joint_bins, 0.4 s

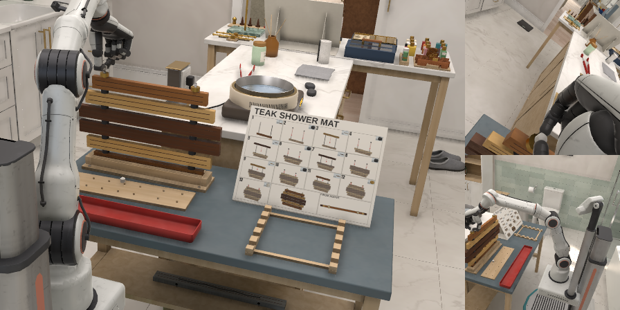R joints -20 17 63 -35 77 0, 697 209 332, 0 0 -100, 100 1 0, 1, tips 25 50 154, 26 82 156, 9 64 89, -14 61 79, -31 59 72. Torso joints 284. Base. Camera -881 -625 856, 88 23 -41, 28 -96 7

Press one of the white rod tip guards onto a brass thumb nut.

128 127 132 129 124 130 0 128 128 128 128 128 128 128 128 128 128 128 128 128 128 128 128 128 128 128
